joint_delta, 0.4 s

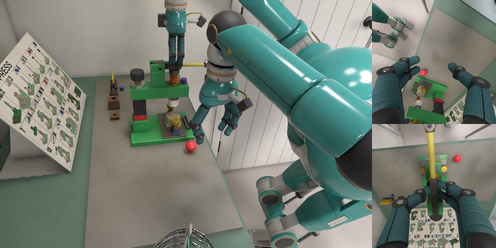R joints 158 41 -102 65 129 -96 -49, 550 -27 266, 1 1 -100, -21 98 0, 8, tips 0 -13 145, 12 12 147, -12 12 147. L joints 144 83 -85 111 119 -99 -84, 446 222 208, 0 -1 -100, 81 58 -1, 56, tips 0 37 145, 12 -36 146, -12 -36 147. Torso joints 338. Base. Camera 522 707 599, -2 -80 -61, -100 -1 5

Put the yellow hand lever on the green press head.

R497502501505498504502492t500521490i500486494m500485493 L500500500500500500500501t500500500i500500500 B500500500
